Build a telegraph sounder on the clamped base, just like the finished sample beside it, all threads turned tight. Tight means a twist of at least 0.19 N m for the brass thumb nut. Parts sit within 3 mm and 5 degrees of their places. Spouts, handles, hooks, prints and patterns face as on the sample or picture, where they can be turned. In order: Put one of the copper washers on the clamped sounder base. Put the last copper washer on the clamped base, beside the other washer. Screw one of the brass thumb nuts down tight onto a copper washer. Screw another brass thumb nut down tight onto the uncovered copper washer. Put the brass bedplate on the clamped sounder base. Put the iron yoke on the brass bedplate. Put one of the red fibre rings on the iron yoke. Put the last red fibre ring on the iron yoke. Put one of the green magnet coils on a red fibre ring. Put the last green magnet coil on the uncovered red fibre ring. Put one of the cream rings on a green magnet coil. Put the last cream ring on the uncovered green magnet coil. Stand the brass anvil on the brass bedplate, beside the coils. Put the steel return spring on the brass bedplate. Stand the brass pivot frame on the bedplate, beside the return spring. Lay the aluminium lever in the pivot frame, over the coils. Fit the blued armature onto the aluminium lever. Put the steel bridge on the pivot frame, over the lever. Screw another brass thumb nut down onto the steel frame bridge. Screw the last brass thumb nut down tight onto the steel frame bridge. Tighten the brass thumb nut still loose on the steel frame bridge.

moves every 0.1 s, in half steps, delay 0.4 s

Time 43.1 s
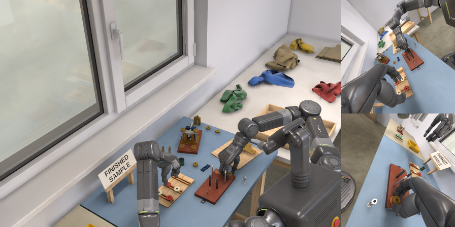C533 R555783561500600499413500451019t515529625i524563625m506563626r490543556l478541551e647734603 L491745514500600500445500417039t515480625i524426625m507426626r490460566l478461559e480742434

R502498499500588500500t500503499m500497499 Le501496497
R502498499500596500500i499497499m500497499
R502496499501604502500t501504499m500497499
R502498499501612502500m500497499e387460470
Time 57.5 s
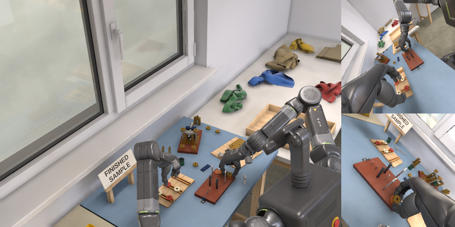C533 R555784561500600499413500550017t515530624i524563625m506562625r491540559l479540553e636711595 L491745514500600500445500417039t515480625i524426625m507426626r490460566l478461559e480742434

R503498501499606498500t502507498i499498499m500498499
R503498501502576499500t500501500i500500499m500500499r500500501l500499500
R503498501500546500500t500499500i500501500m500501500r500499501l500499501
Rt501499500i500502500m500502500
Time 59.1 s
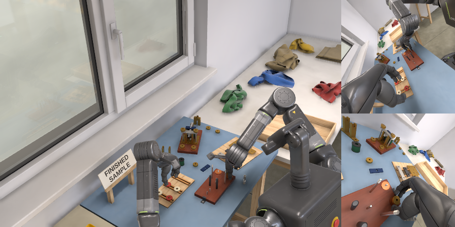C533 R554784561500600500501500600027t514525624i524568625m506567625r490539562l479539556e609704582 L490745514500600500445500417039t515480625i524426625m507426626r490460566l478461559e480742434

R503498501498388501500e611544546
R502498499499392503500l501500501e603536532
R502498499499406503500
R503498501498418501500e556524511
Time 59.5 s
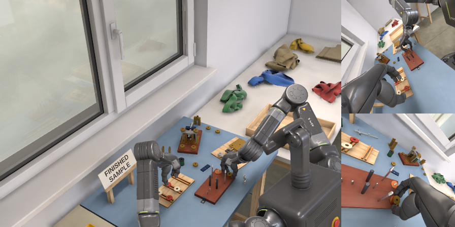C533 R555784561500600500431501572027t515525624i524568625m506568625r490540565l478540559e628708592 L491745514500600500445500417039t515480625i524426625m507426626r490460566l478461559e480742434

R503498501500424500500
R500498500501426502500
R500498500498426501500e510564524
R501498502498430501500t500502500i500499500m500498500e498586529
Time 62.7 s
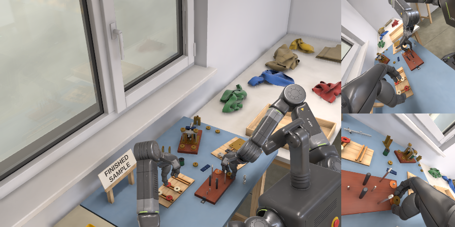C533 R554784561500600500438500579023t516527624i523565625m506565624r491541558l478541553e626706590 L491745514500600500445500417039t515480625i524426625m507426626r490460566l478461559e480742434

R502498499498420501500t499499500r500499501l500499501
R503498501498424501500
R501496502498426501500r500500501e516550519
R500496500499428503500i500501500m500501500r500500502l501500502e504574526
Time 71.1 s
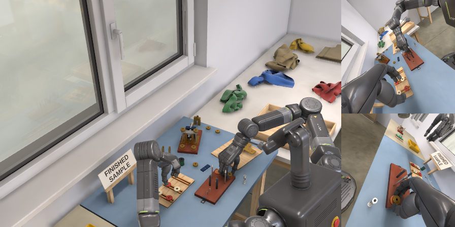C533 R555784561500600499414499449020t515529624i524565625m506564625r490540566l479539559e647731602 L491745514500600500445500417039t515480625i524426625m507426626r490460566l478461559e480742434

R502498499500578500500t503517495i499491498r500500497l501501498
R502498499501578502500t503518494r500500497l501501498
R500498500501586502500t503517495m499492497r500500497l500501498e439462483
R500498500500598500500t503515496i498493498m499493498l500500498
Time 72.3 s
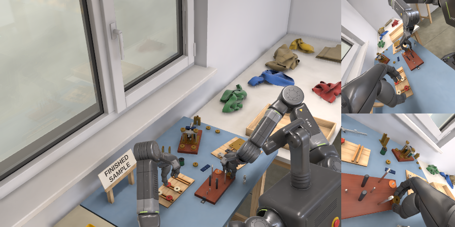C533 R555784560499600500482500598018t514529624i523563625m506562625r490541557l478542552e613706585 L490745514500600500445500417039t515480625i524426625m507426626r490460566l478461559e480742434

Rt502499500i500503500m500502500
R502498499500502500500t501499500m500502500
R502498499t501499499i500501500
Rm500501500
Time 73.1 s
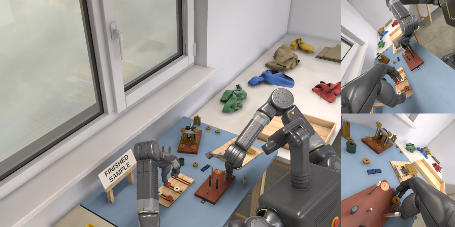C533 R554784561500600501517499599025t515526624i523566625m506566625r491541558l478541552e606706581 L490745514500600500445500417039t515480625i524426625m507426626r490460566l478461559e480742434

Rt500500501m500501501l500500503
R503498501500492500500i500501501r500500502l500500503
R503498501500476500500i500501500r500500502l500500502
R503498501498450501500r500500502l500500502
R503498501498416501500r500500502e563504535
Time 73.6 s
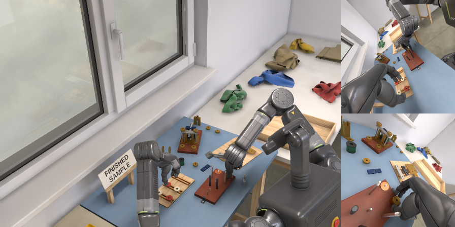C533 R554784561500600501516499599027t515526624i523567625m506568625r490540561l478540556e606706581 L490745514500600500445500417039t515480625i524426625m507426626r490460566l478461559e480742434

R504498500500394500500r500500502l501500501
R504498500500386500500r500500502l501499501e602524551
R503500498498386501500r500500502
R503498501498388501500e613542542
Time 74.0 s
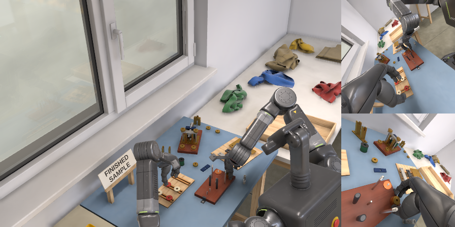C533 R554784561500600500481500598027t515526625i523568625m506568626r490540564l478540558e613706585 L490745514500600500445500417039t515480625i524426625m507426626r490460566l478461559e480742434

R503498501501394502500e600532527
R502498499499410503500
R502498499498420501500e550524510
R501500502497424499500
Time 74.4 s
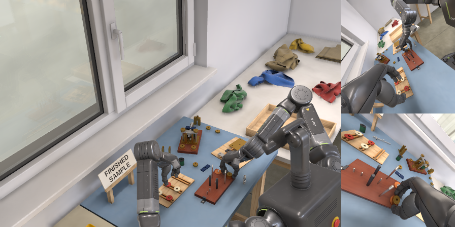C533 R555784561501600500415501553027t515526625i523568625m506568626r490540566l479539559e635712595 L491745514500600500445500417039t515480625i524426625m507426626r490460566l478461559e480742434

R501498502498426501500
R500498500499428503500e510556520
R502498499501430502500t500505500i500497500m500496500e497570523
R503498501500442500500i500496500m500495500
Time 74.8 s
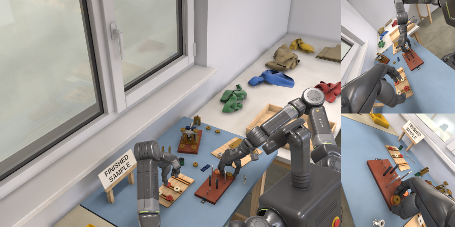C533 R555784560501600500400501494027t515526625i523568625m506568626r490540566l479539559e647717598 L491745514500600500445500417039t515480625i524426625m507426626r490460566l478461559e480742434

R503498501500464500500
R502498499501498502500t500503499i501500500m500499499
R502498499501528502500t501509497i500498499m500497498r500500498l500500498e508474493
R502498499500554500500t501513496i499496499m500496498r500500497
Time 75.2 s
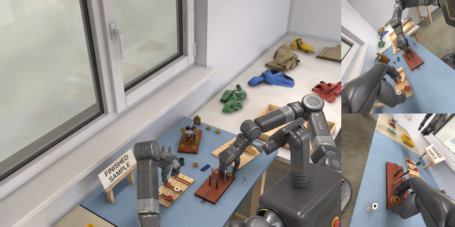C533 R555784561500600499414500449021t515529625i523565625m506565626r490540566l479539559e647729602 L491745514500600500445500417039t515480625i524426625m507426626r490460566l478461559e480742434

R502498499500568500500m500495498r500500497l501500497
R502496499500574500500t502514495i499494498m500494497r500500497e493444481
R502496499500576500500t502514496r500500497l501501498
R501498497500578500500t502515496i499493498m500493498r500500497l500500498e464454482
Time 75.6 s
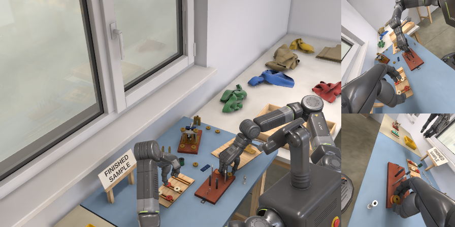C533 R555784561500600499407500462018t515531624i524565625m506563625r490540564l479539558e648725601 L491745514500600500445500417039t515480625i524426625m507426626r490460566l478461559e480742434

R500496500500582500500t502516495m500492497r500500497l500500498
R500496500500592500500i499493498l500500498e425458475
R500496500500604500500t502515495r500501497l500501498
R500496500503612501500t502514496i499494499m499494498l500501498e386454454
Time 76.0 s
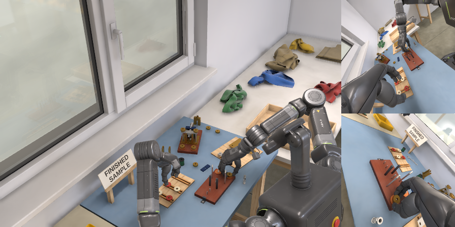C533 R555784561500600499401500515017t515531624i523564625m506563624r490540561l479540555e645715597 L491745514500600500445500417039t515480625i524426625m507426626r490460566l478461559e480742434

R500496500502616499500i499495499
R500496500502616499500t502514496m500495499r499501499l500501499e392472443
R501496502500612500500t501510497i500497499m500497499
R501496502502588499500t501504499i500499499m500499499r500501500
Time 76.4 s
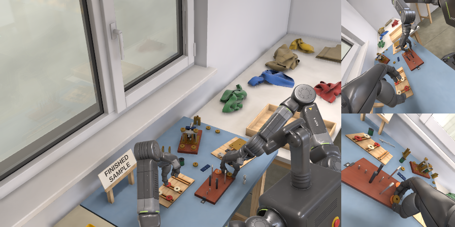C533 R555784560499600499435500576017t515531624i524564625m506562624r490541557l479541552e627707591 L491745514500600500445500417039t515480625i524426625m507426626r490460566l478461559e480742434

R501496502502554499500t501500500i500501500m500500499r501499501l500499501
R503496501500512500500t501499500i500502501m500501500
R504498500497476499500t502499500i500503501m500502500
R504498500499434498500t502499500i500503500m500503500e545498525
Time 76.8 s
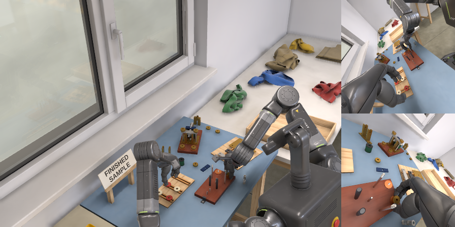C533 R554784560499600501504499600019t513529624i524563625m506563625r490541557l478541551e608704581 L490745514500600500445500417039t515480625i524426625m507426626r490460566l478461559e480742434

R503500501499404498500i500501500
R504498500500390500500e595516551
R504500500498384501500t500500499
R504498500500386500500e613540549
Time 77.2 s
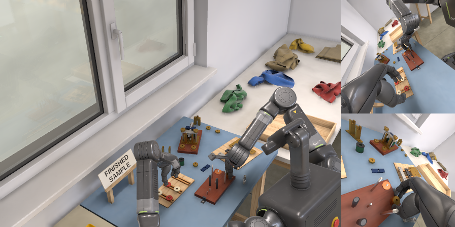C533 R554784561499600500490500599024t515527625i524566625m506565625r491540558l478540552e611704583 L490745514500600500445500417039t515480625i524426625m507426626r490460566l478461559e480742434

R504500500500390500500i500501500m500501500r500500502l501500501e606540537
R502498499498402501500t500499500r499500503l501499503e584528520
R502498499497414499500r499499503l500499504
R502498499498422501500t500499501i500501500m500501501r500500502
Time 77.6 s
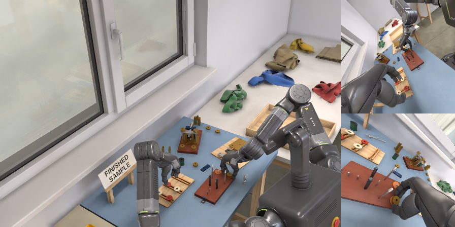C533 R555784561500600500416500554025t515526624i524566625m506566625r491540558l478540552e632709593 L491745514500600500445500417039t515480625i524426625m507426626r490460566l478461559e480742434

R501498502498424501500r500500502l500500503
R501498502499426503500r500500502e517554520
R500498500499428503500t500502500i500499500m500499500r500500504l501500503e502576527
R502500499500438500500e494576525
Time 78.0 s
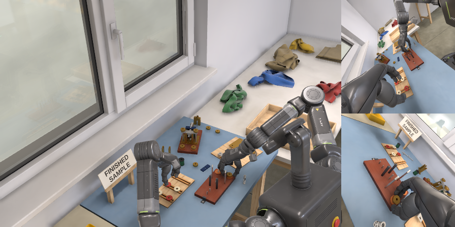C533 R555784560501600500400501501027t515525624i524567625m506567625r490540561l478539556e646715597 L491745514500600500445500417039t515480625i524426625m507426626r490460566l478461559e480742434

R504498500500452500500t501510498i500495499m500495498r500501501l501500500
R503496498500480500500t500504500i500497500m500496500r500500501l500499500
R502498499500512500500t500507498i500497499m500497499l500500499
R502498499501542502500t501516495i499493498m500494498r500501498l500500498e510460489
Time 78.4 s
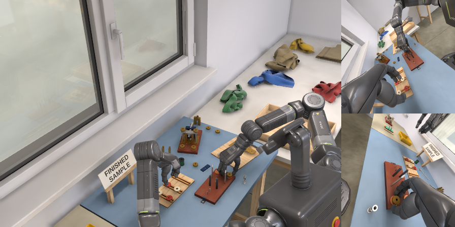C533 R554784561500600499414500449025t515527624i524567625m506567625r490540565l479539560e647728602 L491745514500600500445500417039t515480625i524426625m507426626r490460566l478461559e480742434

R502498499501562502500t503523492i498490497m500491496r500500497 Le500502500
R502496499500572500500t503521492r500500497l501500497e500440481
R502498499500576500500t503520493i498490497m500490496r500500497e485442479 L500502500500500500500
R500496500502578499500t503518494m500491497r500500497l501501498
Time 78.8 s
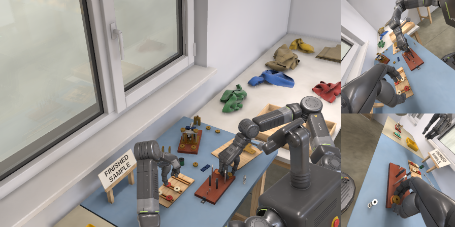C533 R555784561500600499410500457018t515531624i524564625m506563625r490540565l479539558e648727601 L491745514500600500445500417039t515480625i524426625m507426626r490460566l478461559e480741434

R499498498500578500500t502517494i499491497m499492497r500500497l500500498e458458483 L502498499
R500498500500586500500t501516495i499492498m499493498r500500497l500500498
R500496500500598500500t501515495i499493498m500495498l500500498
R500496500500608500500t501513496i499494498r499501498l500501498e394454458
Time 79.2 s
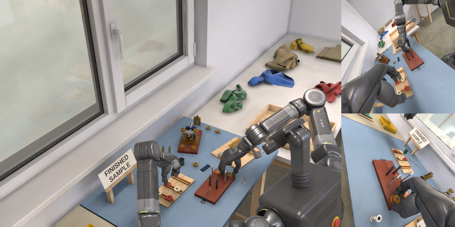C533 R555784561500600500400500508017t516532624i523564625m506563624r491540561l479539555e646716597 L491745514500600500445500417039t515480625i524426625m507426626r490460566l478461559e480742434

R500498500503614501500t501512497i499495499m500496499
R501496502503618501500t502512497r500501498l500501499e386464442
R501498502500618500500i499496499m500497499r500501499l500501499
R501498502500602500500t501506498i500498499m500498499
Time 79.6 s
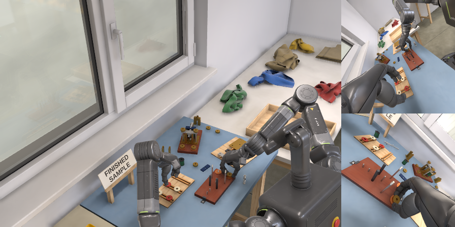C533 R555784560500600499427501569017t515531624i524563625m506562625r490540558l479540553e630707592 L491745514500600500445500417039t515480625i524426625m507426626r490460566l478461559e480742434

R503498501501570497500t500501500i500501500m500500499r500500501l500499501
R503496501499540498500t501500500m500501500r500499501l500499501e473498481
Rt501499500i500502500m500502500
Rt502499500i500503500m500502500
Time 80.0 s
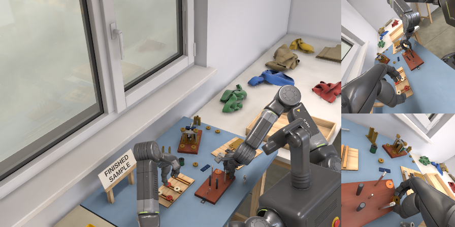C533 R554784560499600500498500600018t514529624i523562625m506562625r490541557l478541551e610703582 L490745514500600500445500417039t515480625i524426625m507426626r490460566l478461559e480742434

Rt502499500m500503500
Ri500501500m500502500
hold
hold
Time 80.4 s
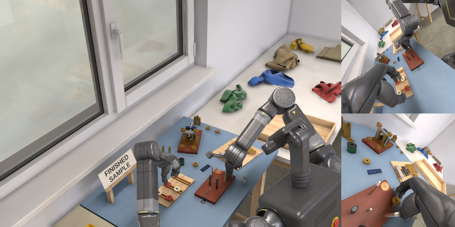C533 R554784561499600500516500599023t513527624i524565625m506564625r490540558l478540552e606703579 L491745514500600500445500417039t515480625i524426625m507426626r490460566l478461559e480742434

hold
R504500500500486500500
R504500500500466500500i500501500m500501500r500500503l501499502
R503498501500432500500r500500504l501498503
R503498501500402500500i500502501l501499505e574506542
R503498501500388500500r500500502
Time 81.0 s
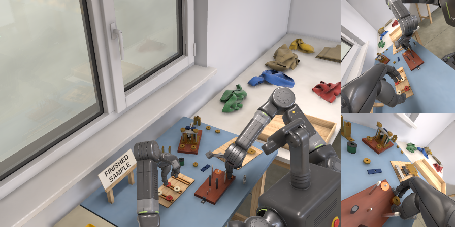C533 R554784561500600500515500599025t515526624i524566625m506566625r490540558l478540552e607703580 L490745514500600500445500417039t515480625i524426625m507426626r490460566l478461559e480742434

R504498500500386500500m500501500r500500502l500500502e609528554
R504498500498386501500r500500502l500500502
R503498501498390501500r500500502e610542540
R503498501499402503500r500500502e587528521
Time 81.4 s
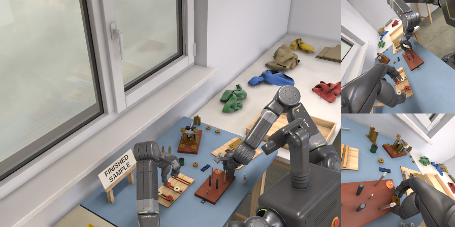C533 R554784561500600500461500592027t515526624i524568625m506567625r490540562l479539556e621705588 L490745514500600500445500417039t515480625i524426625m507426626r490460566l478461559e480742434

R502498499498414501500r500500502
R502498499498422501500
R501498502498426501500l500500501
R501496502499426503500e517552520
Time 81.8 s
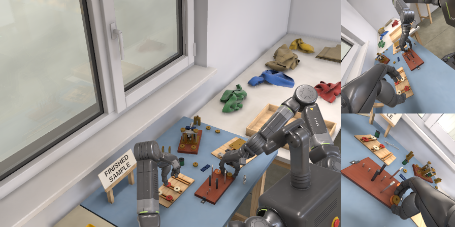C533 R555784561501600500407501536027t515526624i524568626m506568625r490540564l479539559e642712596 L491745514500600500445500417039t515480625i524426625m507426626r490460566l478461559e480742434

R500496500501428502500t500502500i500498500e500576528
R502498499501438502500t500505500i500495500m500496501
R503500501500452500500
R503498501500480500500m500496500
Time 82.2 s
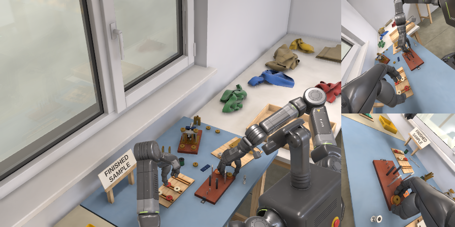C533 R555784561500600499402500481027t515526624i524568626m506568625r490540566l479539560e648719599 L490745514500600500445500417039t515480625i524426625m507426626r490460566l478461559e480742434

R502498499500512500500t500504499i500497499m500500499l500501499
R502498499501542502500t501508497i499495498m500499498r500500497l501500497e513466490
R502498499501562502500t501507498i499496499l501500497
R502498499500572500500t501508498i499495499m500498500r500500497l501500497
